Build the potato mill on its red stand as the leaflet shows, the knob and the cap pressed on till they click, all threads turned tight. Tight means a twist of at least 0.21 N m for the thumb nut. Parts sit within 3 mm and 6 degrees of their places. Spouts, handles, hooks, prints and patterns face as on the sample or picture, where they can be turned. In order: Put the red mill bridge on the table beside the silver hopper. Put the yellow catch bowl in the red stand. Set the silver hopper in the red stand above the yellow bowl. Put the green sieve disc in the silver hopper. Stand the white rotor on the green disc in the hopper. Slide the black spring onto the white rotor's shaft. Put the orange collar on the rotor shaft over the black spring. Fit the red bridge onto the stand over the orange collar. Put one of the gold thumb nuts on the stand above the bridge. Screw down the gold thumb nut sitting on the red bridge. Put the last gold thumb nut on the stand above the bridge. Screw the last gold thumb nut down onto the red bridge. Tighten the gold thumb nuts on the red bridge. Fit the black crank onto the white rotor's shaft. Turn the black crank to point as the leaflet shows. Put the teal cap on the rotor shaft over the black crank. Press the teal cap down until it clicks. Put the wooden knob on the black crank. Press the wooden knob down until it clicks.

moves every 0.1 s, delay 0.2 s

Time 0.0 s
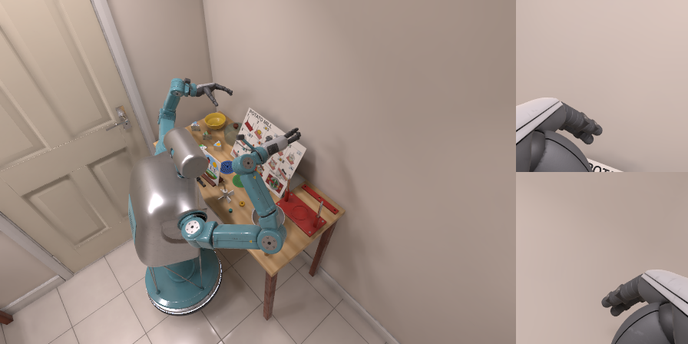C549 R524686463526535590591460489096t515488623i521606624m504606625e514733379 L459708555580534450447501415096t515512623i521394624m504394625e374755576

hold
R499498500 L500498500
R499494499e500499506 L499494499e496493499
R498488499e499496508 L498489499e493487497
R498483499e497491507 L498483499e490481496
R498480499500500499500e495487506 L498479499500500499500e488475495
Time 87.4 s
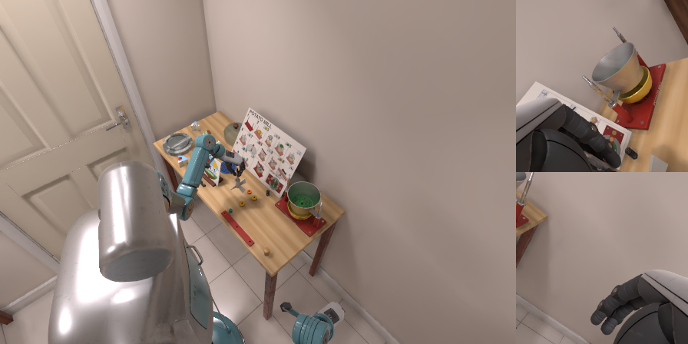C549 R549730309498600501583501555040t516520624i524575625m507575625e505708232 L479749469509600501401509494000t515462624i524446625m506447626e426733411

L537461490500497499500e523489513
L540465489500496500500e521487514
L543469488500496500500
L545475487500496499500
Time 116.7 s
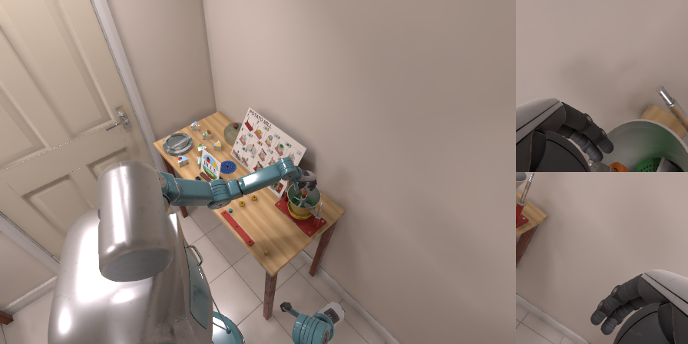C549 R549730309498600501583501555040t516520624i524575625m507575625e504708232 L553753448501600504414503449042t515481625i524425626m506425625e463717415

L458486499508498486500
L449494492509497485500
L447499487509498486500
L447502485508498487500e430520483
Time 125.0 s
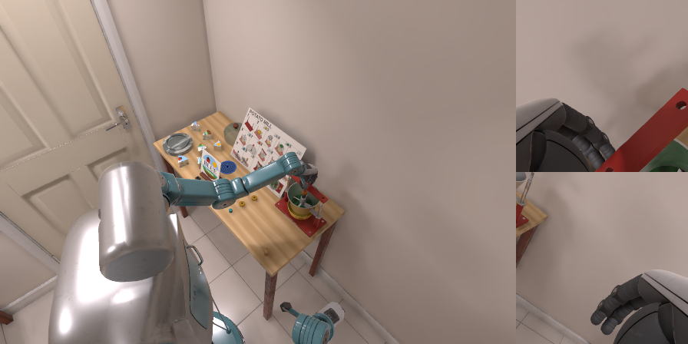C549 R549730309498600501583501555040t516520624i524575625m507575625e505708232 L554744448499600502424501435023t516472624i523435625m507435625e468715413

L500505501
L500505500m499511495
L500505500
L500505500
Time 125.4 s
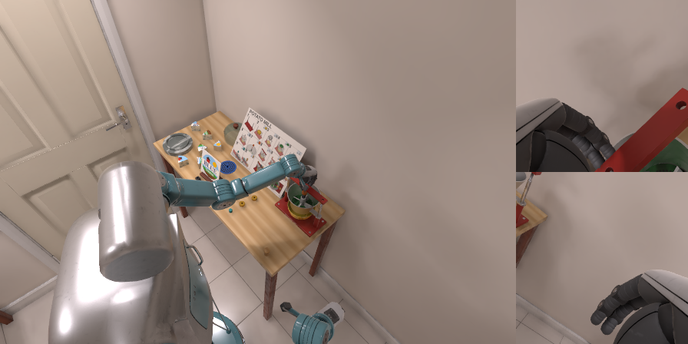C549 R549730309498600501583501555040t516520624i524575625m507575625e505708232 L553746448499600502424501435023t516472624i523435625m507435625e467715413

L500505500t503478493i499510497
L500506500
L500506500t503477492
L500506500
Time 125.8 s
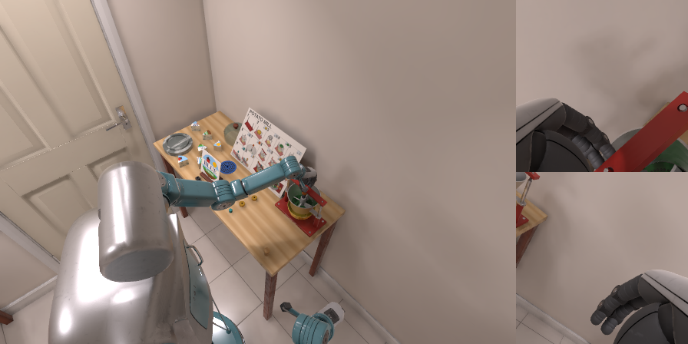C549 R549730309498600501583501555040t516520624i524575625m507575625e505708232 L554749448499600502424501435023t516472624i523435625m507435624e467716412

L500506500
L500505500
L500505500
L500505500t502477492i498511497m499512495
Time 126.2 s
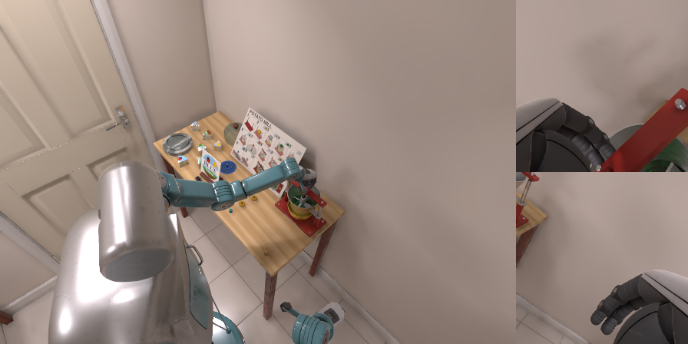C549 R549730309498600501583501555040t516520624i524575625m507575625e505708232 L554751448499600502424501435023t516472624i524435625m507435624e466716412

hold
hold
hold
Lt501488497i499506499m500506498
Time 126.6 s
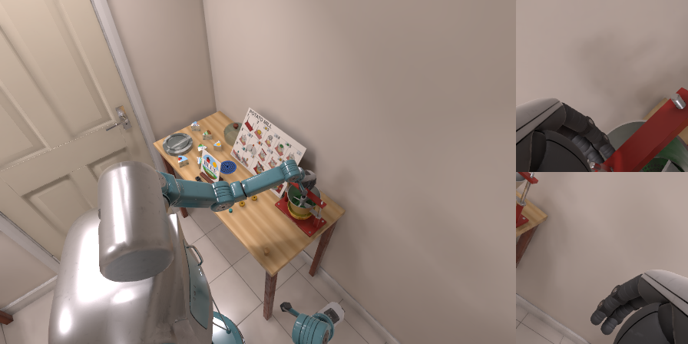C549 R549730309498600501583501555040t516520624i524575625m507575625e505708232 L554753448499600502424501435023t516472624i523435625m506435624e466716412

L500499500t501500500i501500500m500501500
L500498500t500501500i500499500m500499500
L500498500t500501500i500498500m500498500
Lt500501500i500498500m500498500
Lt500502500i500497500m500497500
Lt500508500i500493500m500493500
L500500500t500506500i500494500
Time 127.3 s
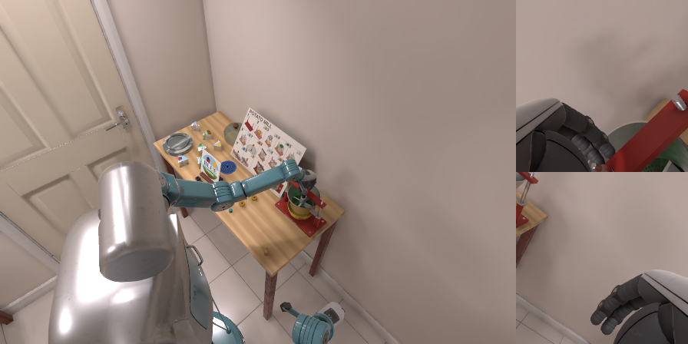C549 R549730309498600501583501555040t516520624i524575625m507575625e505708232 L554753448499600502424501435028t516475625i523433625m506433625e466716412

hold
Lt499501500i500498500m500498501
L500499500
L500493500
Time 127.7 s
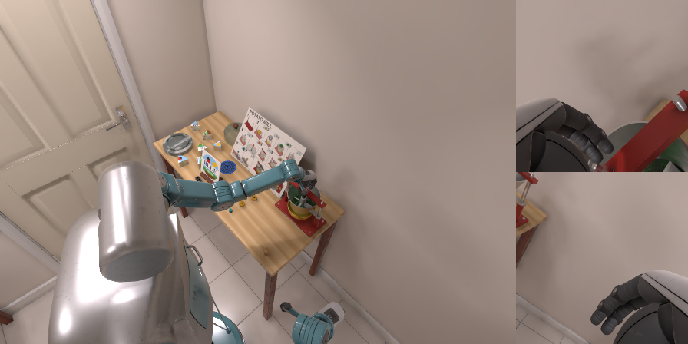C549 R549730309498600501583501555040t516520624i524575625m507575625e505708232 L554753448499600502424501435040t516481625i524426625m507426625e466716412

L500486500
L499478500
L499473500
L500472500
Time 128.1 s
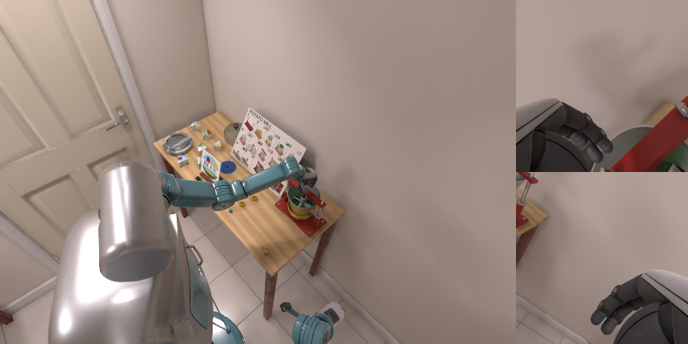C549 R549730309498600501583501555040t516520624i524575625m507575625e505708232 L554748448499600502424501435041t515481625i524425625m507425626e467716412

L500475500
L500482500
L500489500
L500495500
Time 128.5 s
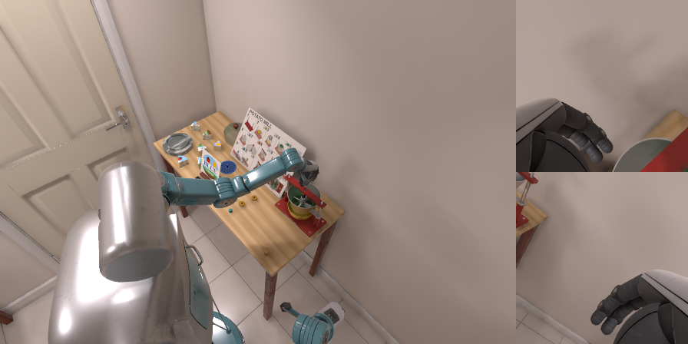C549 R549730309498600501583501555040t516520624i524575625m507575625e505708232 L553737448499600502424501435041t515481625i524425625m507425626e469713413

hold
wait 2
B501502503
B502507512
B505514523
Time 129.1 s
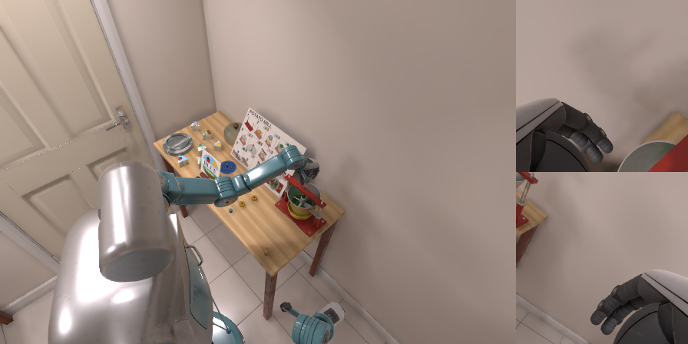C549 R549730309498600501583501555040t516520624i524575625m507575625e505708232 L553735448499600502424501435041t515481625i524425625m507425626e469712414

L500501502 B507521534
B509527544
B510532553
B511536561
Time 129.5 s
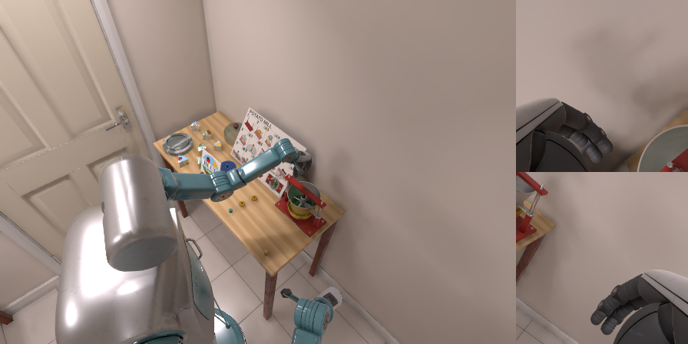C549 R550730323498600501580501561040t516520624i524575625m507575625e511708243 L545735462499600503429501430041t515481625i524425625m507425626e463712422

B512540567
B513543572
B513544575
B513545576
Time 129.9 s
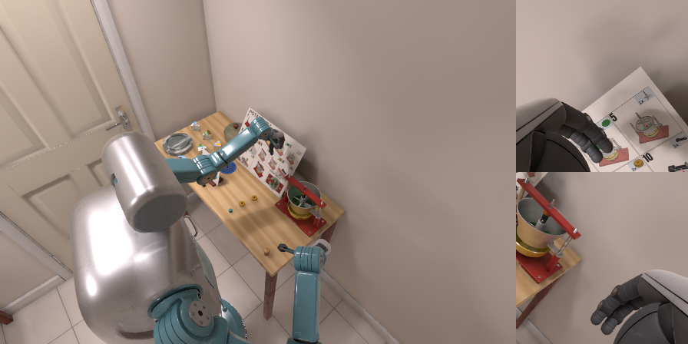C549 R548730362497600500567501574040t516520624i524575625m507575625e523708277 L517735498499600502443501418041t515481625i524425625m507425626e444712444

B513545574
B512543572
B512540568
B511537562
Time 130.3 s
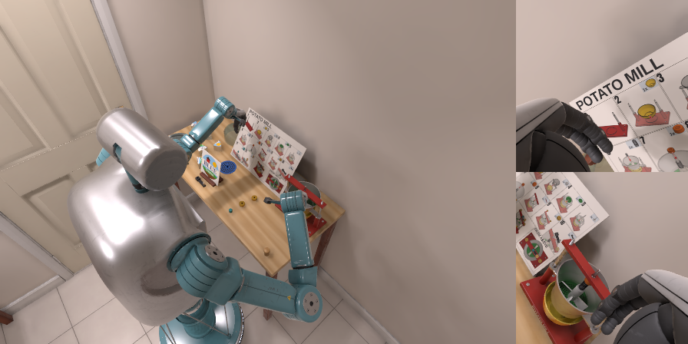C549 R534730410498600500548502588040t516520624i524575625m507575625e531708321 L473735535498600502464501407041t515481625i524425625m507425626e414712465

B510532555
B509527546
B507521536
B505515526
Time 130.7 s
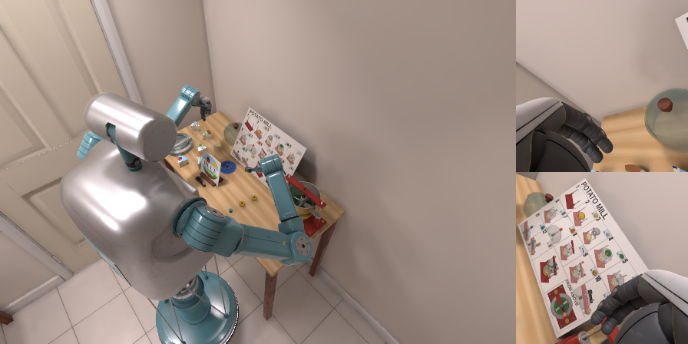C549 R514730447498600499529502596040t516520624i524575625m507575625e528708359 L429735557498600501483501402041t515481625i524425625m507425626e386712477

B503509515
hold
hold
hold
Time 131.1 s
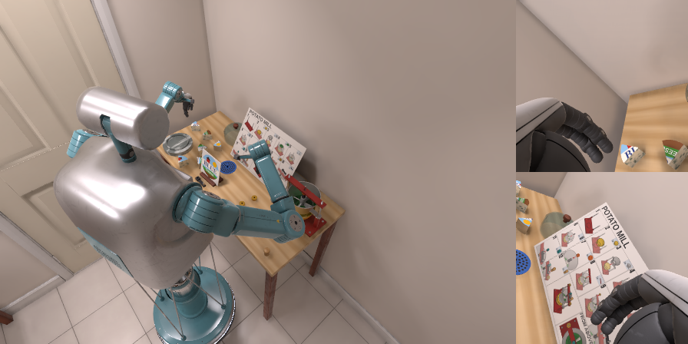C549 R503730461498600499521502598040t516520624i524575625m507575625e525708375 L409735564498600501491501400041t515481625i524425625m507425626e373712481

hold
hold
hold
hold
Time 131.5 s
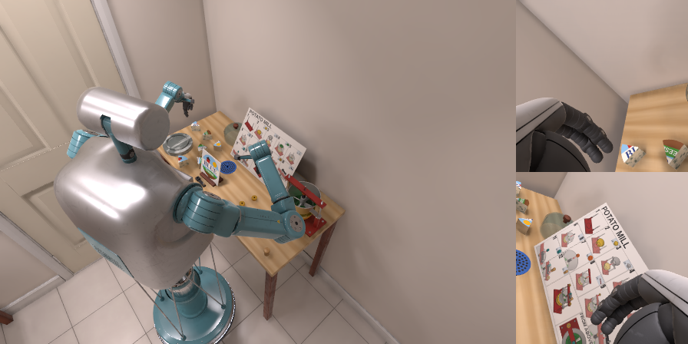C549 R504730461498600499521501598040t516520624i524575625m507575625e525708375 L410735564498600501491501400041t515481625i524425625m507425626e373712480

R499508501500498500500t499498500i500502500m500501500
R498517503501496500500
R497528504505494499500m500501500
R496538504510491498500t500499500
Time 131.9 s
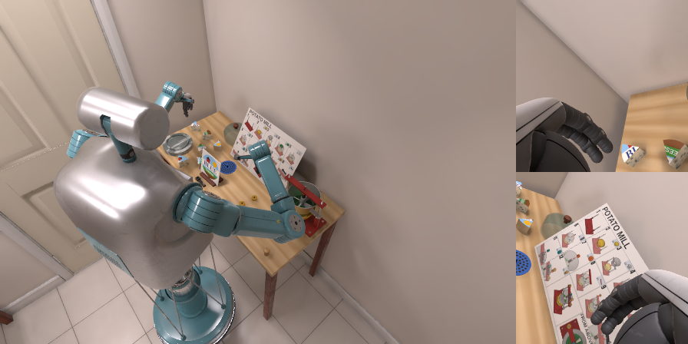C549 R503731461498600499520501598040t516519624i524575625m507575625e525709375 L409735564498600501491501400041t515481625i524425625m507425626e373712481

R495546505512489498500
R495550506513489499500
R495552507510488499500
R495553507507488499500
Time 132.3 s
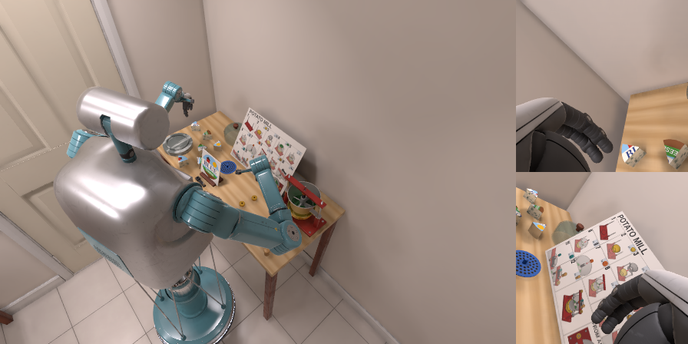C549 R502747464499599511507490599043t515518624i524577625m507576625e522714366 L409735564498600501491501400041t515481625i524425625m507425626e373712481

R495552509501488500500
R495550509496488499500
R495544510491489498500
R495538509488491498500
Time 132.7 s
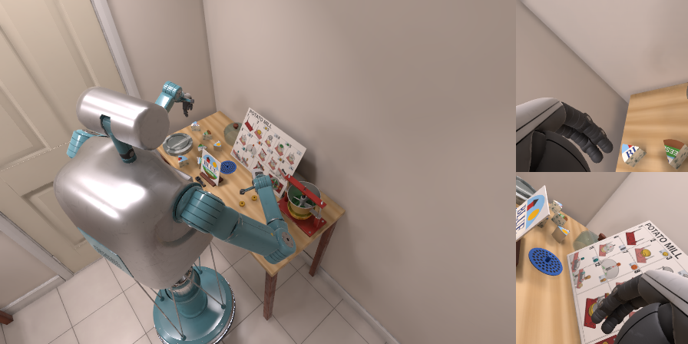C549 R499770467497598519490481598043t515518624i524577625m507576625e518719364 L409735564498600501491501400041t515481625i524425625m507425626e373712481

R496526506491494498500
R498516503495496498500
R499508501
R500502501499499500500
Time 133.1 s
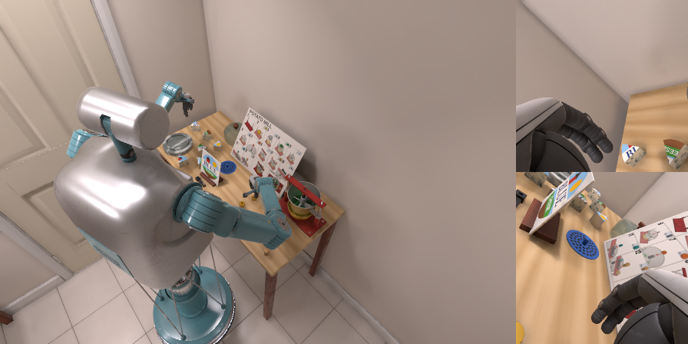C549 R498786471498600505476495597043t515518624i524577625m507576625e515719377 L409735564498600501491501400041t515481625i524425625m507425626e373712481

hold
hold
hold
R500506499
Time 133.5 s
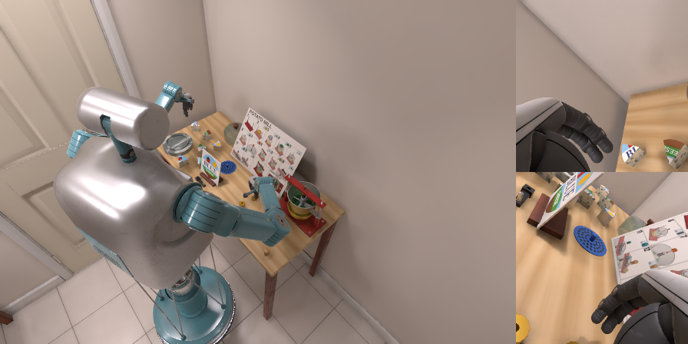C549 R498788471499600503474497596043t515518624i524577625m507576625e514719379 L409735564498600501491501400041t515481625i524425625m507425626e373712481

R500512499
R499518499
R500521500500501500500
R500518500
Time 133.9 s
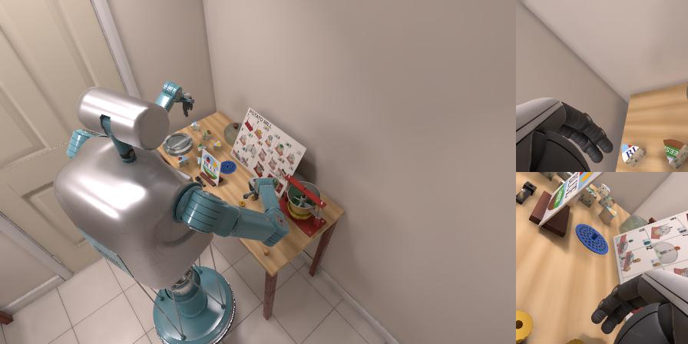C549 R497790471499600503474497596043t515518624i524577625m507576625e513719379 L409735564498600501491501400041t515481625i524425625m507425626e373712481

R500511500
R500505500
hold
hold
